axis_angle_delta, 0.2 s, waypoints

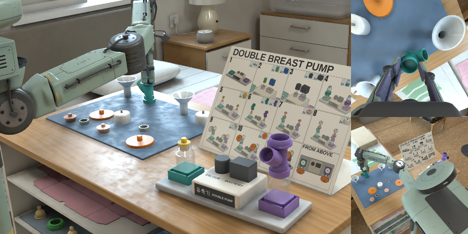R 845 201 107, 0 0 -100, 61 79 0, 41. Base. Camera -326 -1173 634, 64 68 -35, 71 -70 -5

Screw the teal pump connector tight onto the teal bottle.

position: -1.7 -2.6 2.5; rotation: 0.00 0.00 -1.00 3.0; gripper: 3.1
